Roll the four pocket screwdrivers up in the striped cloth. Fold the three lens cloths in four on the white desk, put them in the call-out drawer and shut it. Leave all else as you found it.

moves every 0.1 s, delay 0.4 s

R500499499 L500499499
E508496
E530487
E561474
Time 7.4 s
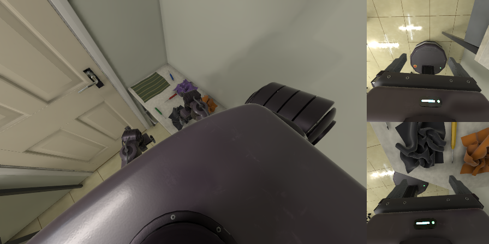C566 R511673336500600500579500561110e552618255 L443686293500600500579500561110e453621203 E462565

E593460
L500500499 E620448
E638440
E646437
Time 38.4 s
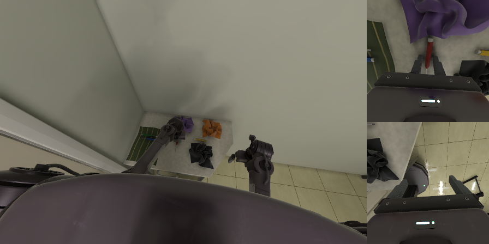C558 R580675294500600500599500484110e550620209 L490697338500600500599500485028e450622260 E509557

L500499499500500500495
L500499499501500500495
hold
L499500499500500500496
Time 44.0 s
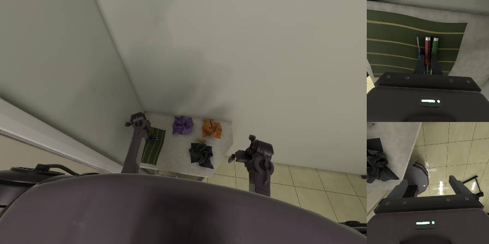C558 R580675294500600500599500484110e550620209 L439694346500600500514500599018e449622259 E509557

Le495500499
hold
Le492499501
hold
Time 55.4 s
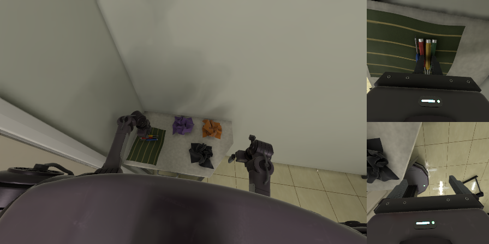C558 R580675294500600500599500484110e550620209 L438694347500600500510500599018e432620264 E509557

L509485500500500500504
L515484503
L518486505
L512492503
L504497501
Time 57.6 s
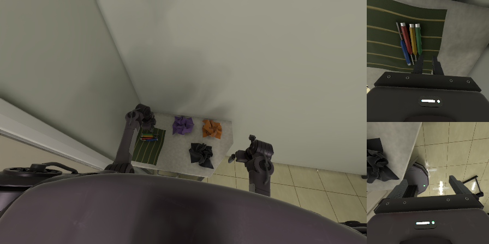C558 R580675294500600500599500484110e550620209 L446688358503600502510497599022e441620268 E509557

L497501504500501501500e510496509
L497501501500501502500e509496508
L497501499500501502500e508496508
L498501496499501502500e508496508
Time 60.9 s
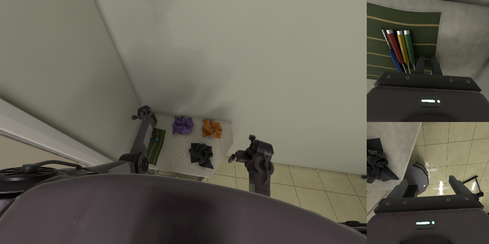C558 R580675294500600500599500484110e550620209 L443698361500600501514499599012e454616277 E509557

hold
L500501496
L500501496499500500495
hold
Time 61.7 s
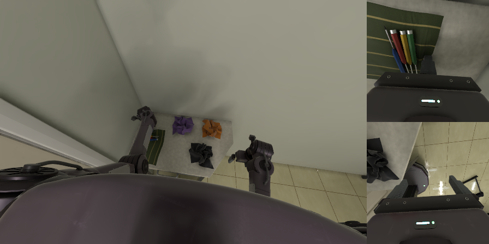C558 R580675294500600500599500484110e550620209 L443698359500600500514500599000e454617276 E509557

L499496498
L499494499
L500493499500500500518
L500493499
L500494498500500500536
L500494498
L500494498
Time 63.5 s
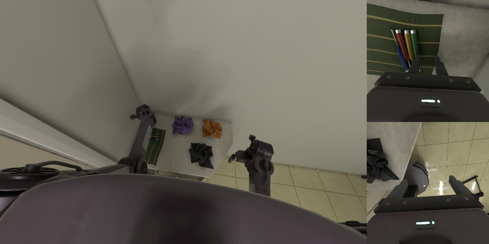C558 R580675294500600500599500484110e550620209 L443693359500600500514500599036e453617274 E509557

L499513500
L500510500
L500507498
L500502500
L500501499
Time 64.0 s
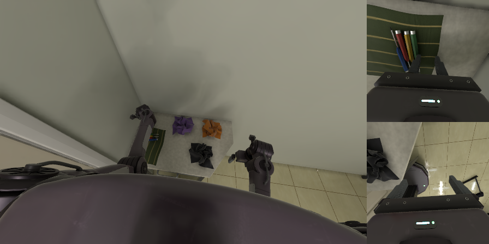C558 R580675294500600500599500484110e550620209 L443694359500600500514500599036e453617274 E509557

hold
hold
L500501499500500500495
hold
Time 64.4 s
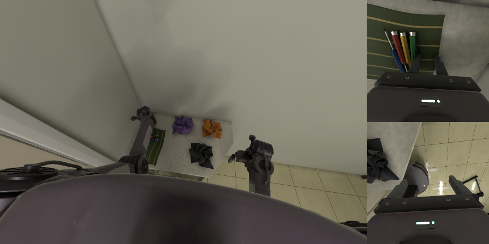C558 R580675294500600500599500484110e550620209 L443698359500600500514500599036e454617275 E509557

hold
hold
L499501498500500500495
L499501497
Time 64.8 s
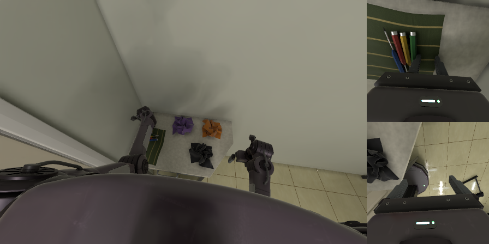C558 R580675294500600500599500484110e550620209 L443698359500600500514500599036e454617276 E509557

L499501496499500500495
L499501496
L499501496500500500496
L499501495
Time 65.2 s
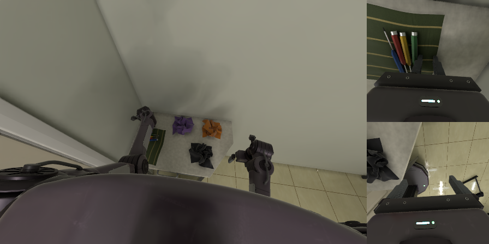C558 R580675294500600500599500484110e550620209 L443698359500600501514499599026e454617275 E509557

L499501495500500500495
L499501495
L500501495499500500496
L500501496
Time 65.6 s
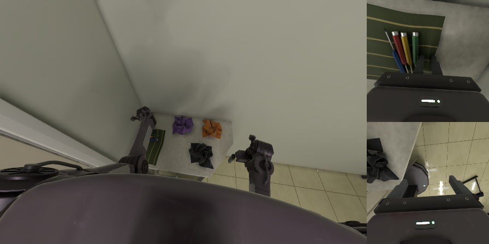C558 R580675294500600500599500484110e550620209 L443698359500600500514500599018e454617275 E509557

L499501496499500500497
L499501495
L499501495500500500500
L499501495
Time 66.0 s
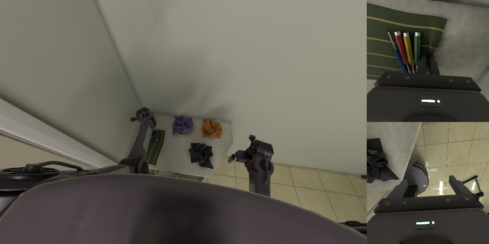C558 R580675294500600500599500484110e550620209 L443698358500600500514500599008e454617273 E509557

L499501495
hold
hold
hold
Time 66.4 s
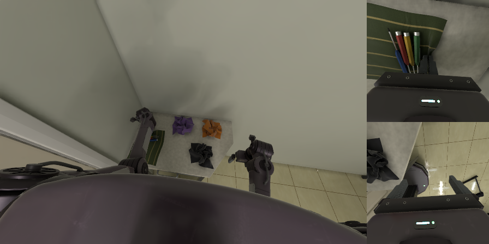C558 R580675294500600500599500484110e550620209 L442698357500600500514500599003e454618272 E509557

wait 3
Le491502497
Le486504493
Le487503494
Le488502496
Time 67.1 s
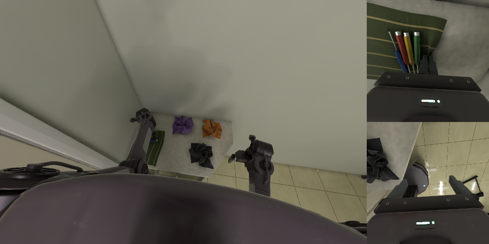C558 R580675294500600500599500484110e550620209 L442698356500600500514500599003e454618272 E509557

Le488501498
Le488501499
Le489500500
Le489500502
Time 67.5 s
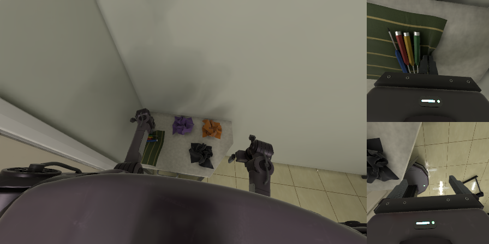C558 R580675294500600500599500484110e550620209 L442698356500600500514500599003e450619269 E509557

L499499498
L499496497501500500500
L500494497502500500500
L500492497503500499500
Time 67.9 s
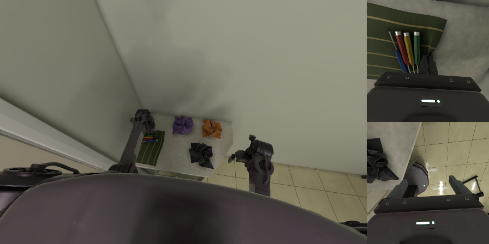C558 R580675294500600500599500484110e550620209 L442698356500600500514500599003e445620268 E509557

L500492496504500499500
L499492495506500499500
L499492494507500499500
L499492493507500499500
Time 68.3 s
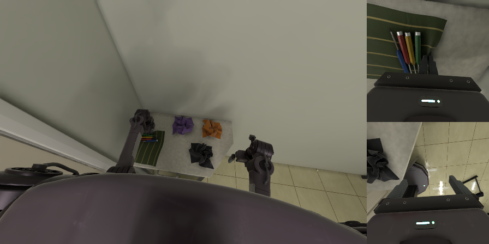C558 R580675294500600500599500484110e550620209 L442696355500600502514498599003e443620266 E509557

L500494493506500499500
L499496492506500499500
L499497492506500500500
L499498491506500500500e497501483
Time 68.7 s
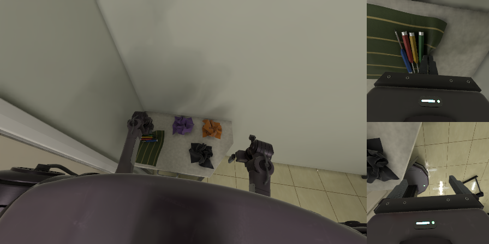C558 R580675294500600500599500484110e550620209 L442692353502599511514489598003e444622259 E509557

L499498492506500499500e498500484
L498498492506500499500
L499498491506500499500
L499499490507500499500
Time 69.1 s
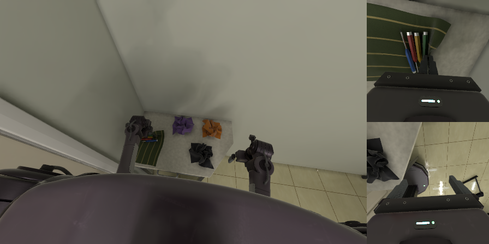C558 R580675294500600500599500484110e550620209 L442691350503598520514480597003e445623251 E509557

L499500489507500499500
L499500489507500499500
L499499489507500499500
L498499489506500499500
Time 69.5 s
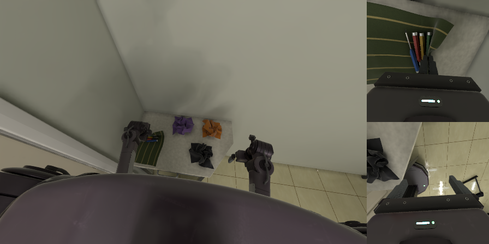C558 R580675294500600500599500484110e550620209 L441690347504596529514470595003e445623243 E509557

L499500492504500499500
L500500497502500500500
L500499499
hold
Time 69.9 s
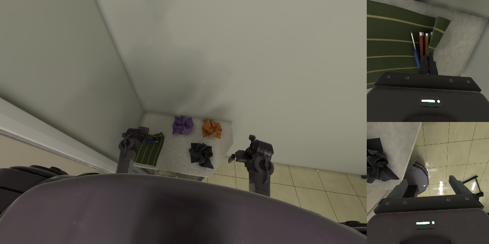C558 R580675294500600500599500484110e550620209 L440691342506592539513460591003e446622234 E509557

hold
hold
L499500496502500499500
L499500493504500499500
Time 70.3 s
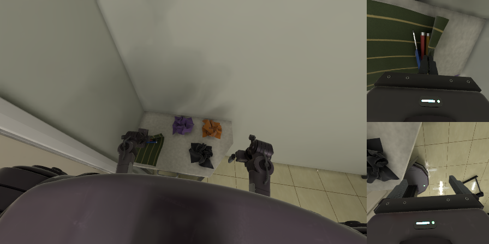C558 R580675295500600500599500484110e550620209 L440690341506591542513458590003e447621231 E509557

L499500491505500500500
L499499491505500500500
L499500491505500499500
L499500492505500499500
L499500493504500499500
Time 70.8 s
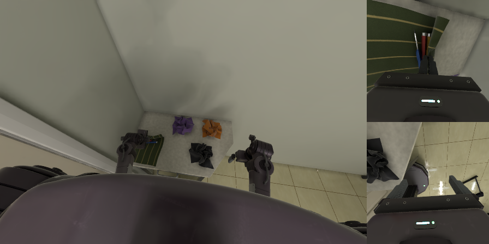C558 R580675294500600500599500484110e550620209 L440691340507590544513456589003e448621228 E509557

L499500492504500499500
L499500492504500500500
L499501491504500500500
L499501492504500499500
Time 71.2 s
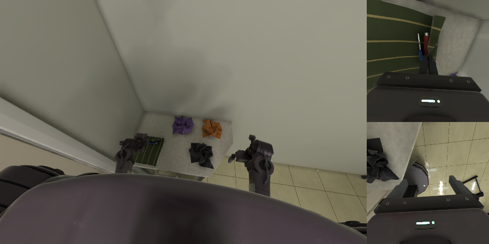C558 R580675295500600500599500484110e550620209 L439691336507586551512449585003e449619223 E509557

L498500492503500499500
L499500495502500500500
hold
hold
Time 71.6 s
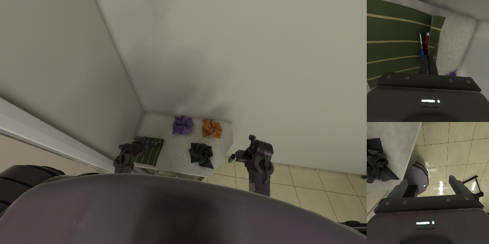C558 R580675295500600500599500484110e550620209 L439691333508583556512444582003e449618218 E509557

hold
hold
L500499499
hold
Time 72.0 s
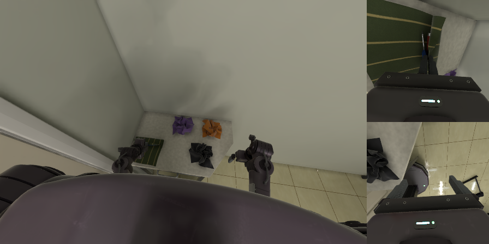C558 R580675295500600500599500484110e550620210 L439692331508581558511441580003e450617216 E509557

hold
L500499499500500500507
hold
L500500499
hold
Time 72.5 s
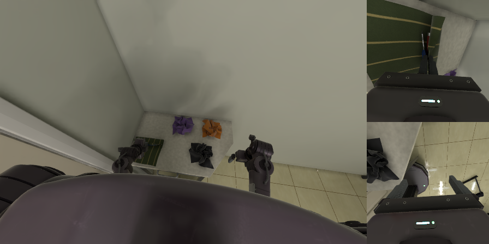C558 R580675295500600500599500484110e550620210 L439691331508581558511441580003e450617216 E509557

L500500499500500500508
hold
L500499498500500500508
hold
L499499498500500500508
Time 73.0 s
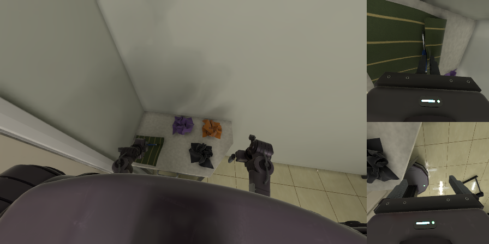C558 R580675295500600500599500484110e550620210 L439692331508581558511441580009e450617216 E509557

L499497495
L499494491499500500507
L499493489498500500500
L498493490496500500510
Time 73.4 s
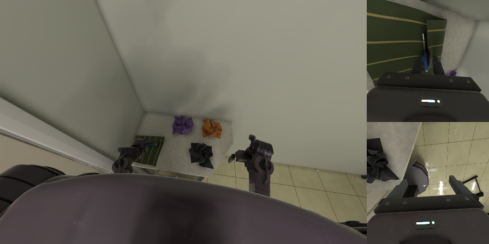C558 R580675295500600500599500484110e550620210 L439692331508581558511442580025e450617216 E509557

L499494496491500501500
L500495503486500502509
L500496505484500502500
L500495505484500502510
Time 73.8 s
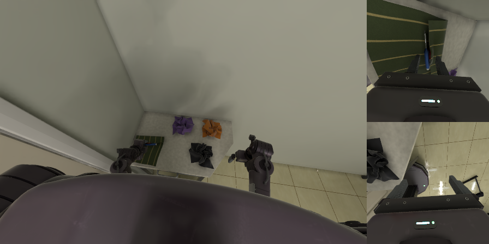C558 R580675295500600500599500484110e550620210 L438689328508582557512443581041e450615213 E509557

L500494505484500503500
L500495505483500503510
L500498507485500502500
L500501510486500502510
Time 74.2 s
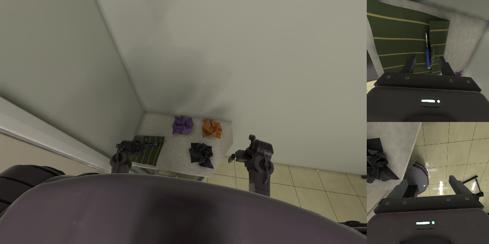C558 R580675295500600500599500484110e550620210 L438687328506591541513459590060e449618219 E509557

L501502512486500502500
L501501512488500501500
L501500507493500501500
hold
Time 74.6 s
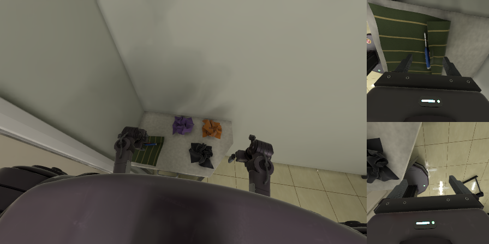C558 R580675295500600500599500484110e550620209 L438686331502598517514482597080e447622233 E509557

L500499498
L499499498500500500500
hold
L500502501500500500492
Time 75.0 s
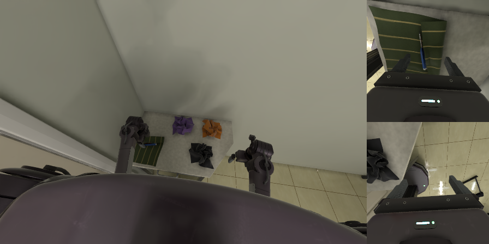C558 R580675294500600500599500484110e550620209 L439687335500600500514500599090e445623245 E509557

L501512504500502500500
L502521507500504500500
L501518505
L500511502
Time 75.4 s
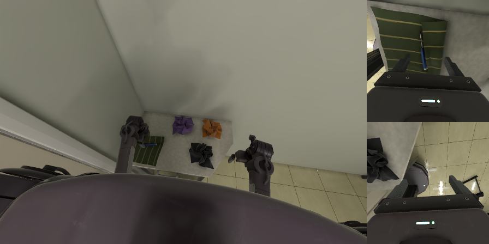C558 R580675294500600500599500484110e550620209 L439687336500600500514500599090e445623246 E509557

L500508499
L500507499501500500494
L500504500
L500501501500500500494
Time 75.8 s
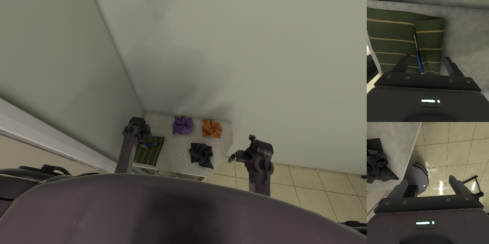C558 R580675294500600500599500484110e550620209 L439694338500600499518501598083e443623249 E509557

L501500502
L501499502500500500494
hold
L500499501500500500494
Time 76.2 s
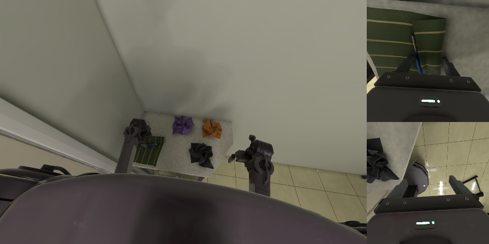C558 R580675294500600500599500484110e550620209 L439697338500600500518500598076e442623250 E509557

L500499502
L500499502500500500494
L501500502
hold
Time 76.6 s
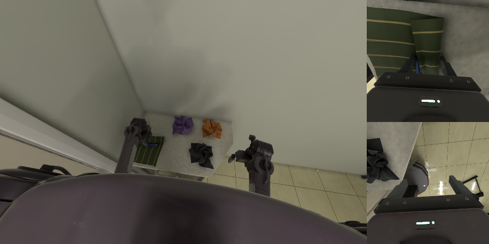C558 R580675294500600500599500484110e550620209 L439697339500600500517500598064e442623251 E509557

L500499500
hold
hold
hold
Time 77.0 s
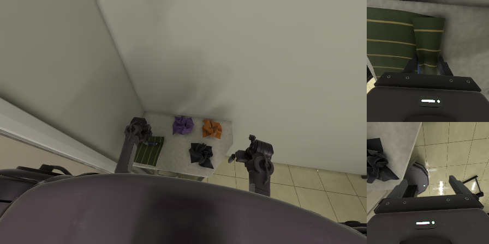C558 R580675294500600500599500484110e550620209 L439697340500600499517501598052e442623252 E509557

hold
hold
hold
hold
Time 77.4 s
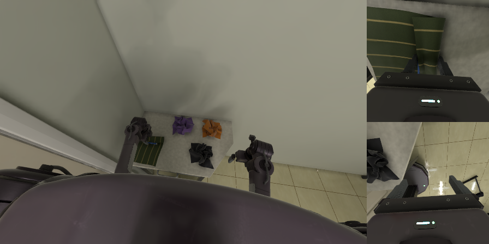C558 R580675294500600500599500484110e550620209 L439697341500600500517501598052e442623252 E509557

L500499500501500500496
L500499501501500500493
L500499501500500500500
hold
L500500501
L501500501500500500493
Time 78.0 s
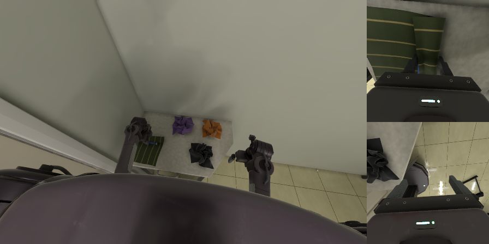C558 R580675294500600500599500484110e550620209 L439697341500600500517500598052e442623252 E509557

L501499501
L500499500500500500497
L500499500
L500499500500500500496
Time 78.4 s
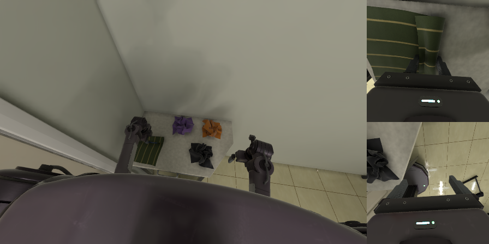C558 R580675294500600500599500484110e550620209 L439697342500600500517500598040e442623253 E509557

L500499501
hold
hold
hold
